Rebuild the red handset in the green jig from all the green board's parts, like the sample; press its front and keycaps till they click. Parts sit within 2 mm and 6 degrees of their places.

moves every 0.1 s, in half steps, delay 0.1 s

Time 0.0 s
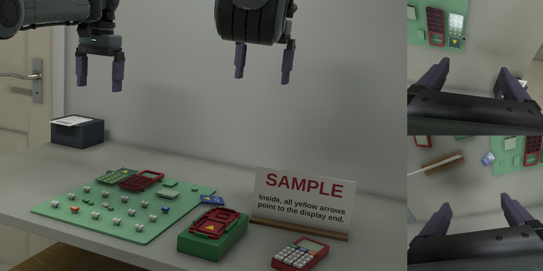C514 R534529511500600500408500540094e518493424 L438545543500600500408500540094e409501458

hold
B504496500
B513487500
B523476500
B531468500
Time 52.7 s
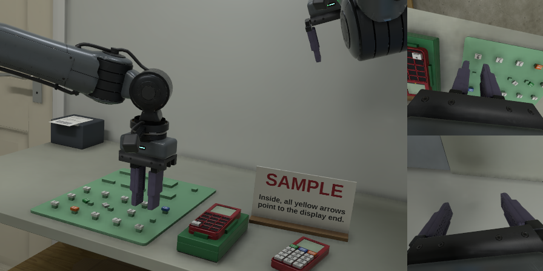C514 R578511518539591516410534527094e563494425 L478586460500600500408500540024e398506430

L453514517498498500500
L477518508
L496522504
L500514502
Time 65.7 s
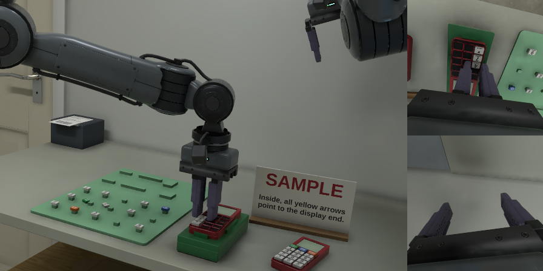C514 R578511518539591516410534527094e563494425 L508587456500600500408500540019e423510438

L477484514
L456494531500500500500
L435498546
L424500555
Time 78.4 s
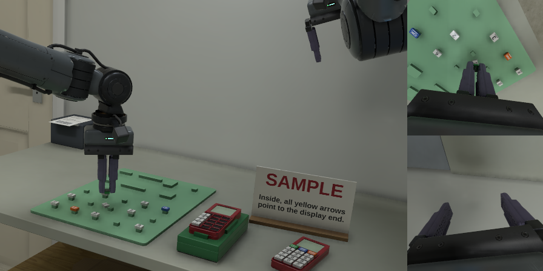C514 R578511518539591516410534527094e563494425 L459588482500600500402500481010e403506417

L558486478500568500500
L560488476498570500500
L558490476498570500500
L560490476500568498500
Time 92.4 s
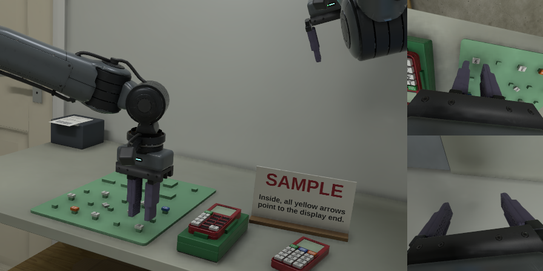C514 R578511518539591516410534527094e563494425 L479591460500600500408500540024e399506433

L500502500
L500512498
L500522498
L500520500
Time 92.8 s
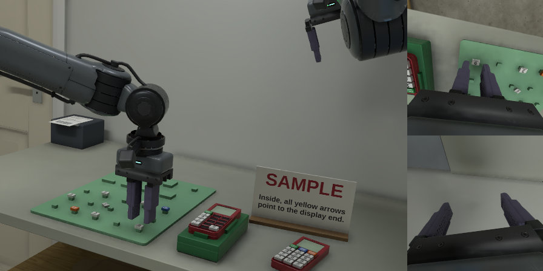C514 R578511518539591516410534527094e563494425 L479593459500600500408500540024e399507434

L500512502
hold
L500502500
L500500500498500500485
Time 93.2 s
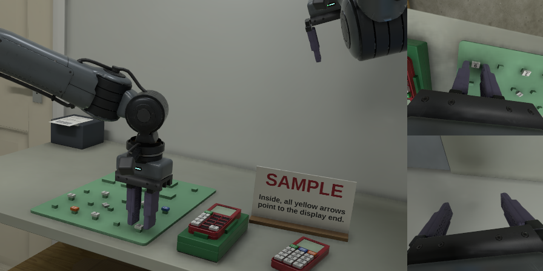C514 R578511518539591516410534527094e563494425 L479595460500600500408500540024e399507435

L500500500
hold
hold
hold
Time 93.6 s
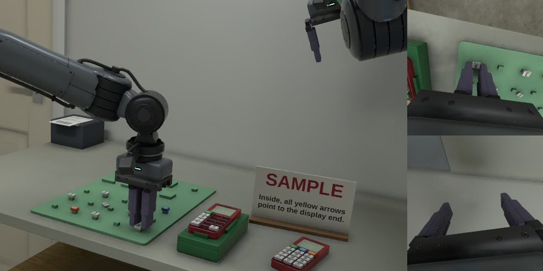C514 R578511518539591516410534527094e563494425 L479595460500600500408500540014e400507435

hold
L500498500500498500494
L500486500
L504474498
L519470493
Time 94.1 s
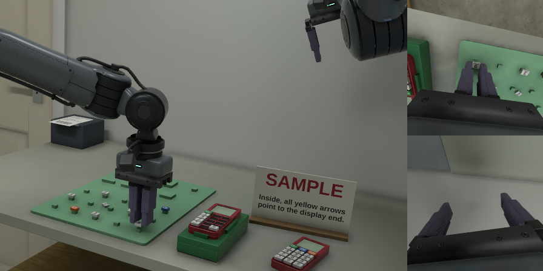C514 R578511518539591516410534527094e563494425 L479593460500600500408500539014e399507434

L537472488500502500500
L559470484
L571470483
L578474479
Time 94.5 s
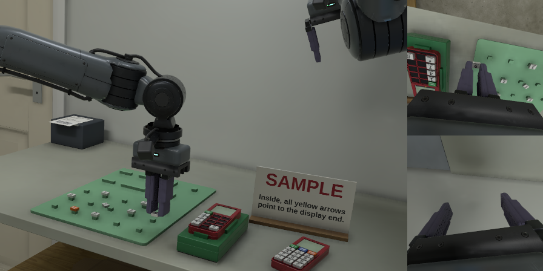C514 R578511518539591516410534527094e563494425 L488586457500600500408500540014e404508433

L580478479
L582484480500502500500
L580488479
L563492482
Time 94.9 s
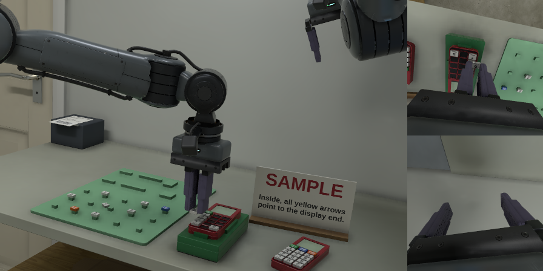C514 R578511518539591516410534527094e563494425 L506582452500600500409500540014e418510435

L545500487
L524514494
L508522499
hold
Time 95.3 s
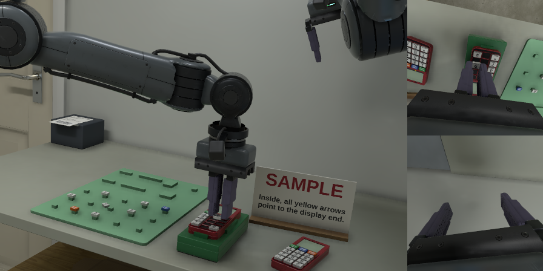C514 R578511518539591516410534527094e563494425 L515584450500600500409500541014e428510437

L498504500
hold
hold
L500506500
L500512500
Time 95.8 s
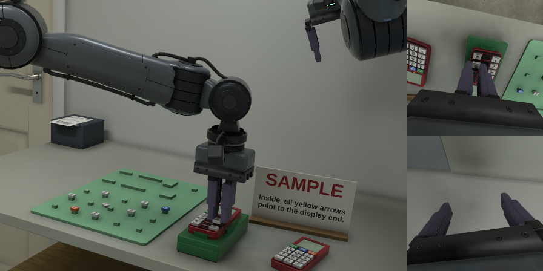C514 R578511518539591516410534527094e563494425 L515585450500600500409500541014e428510437

L502512500
L500510500
L500510500
L500512500
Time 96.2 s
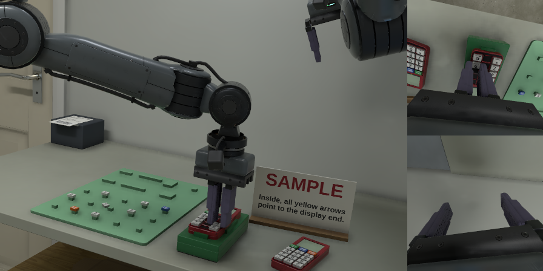C514 R578511518539591516410534527094e563494425 L515587450500600500409500541014e428510438

hold
hold
L500506500
L500500500502500500510
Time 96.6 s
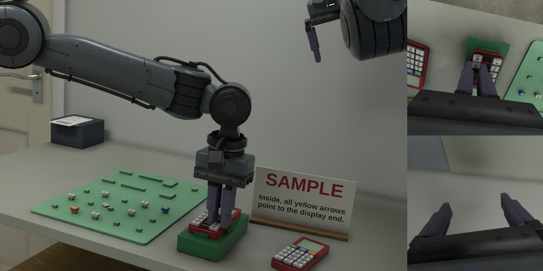C514 R578511518539591516410534527094e563494425 L515587450500600499409500541014e429510438

L500500500502500500505
hold
hold
hold
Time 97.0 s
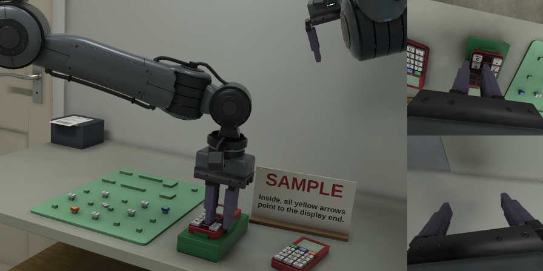C514 R578511518539591516410534527094e563494425 L515587450500600500409500541024e429510438

hold
hold
hold
L500488500
L496478504500500500505
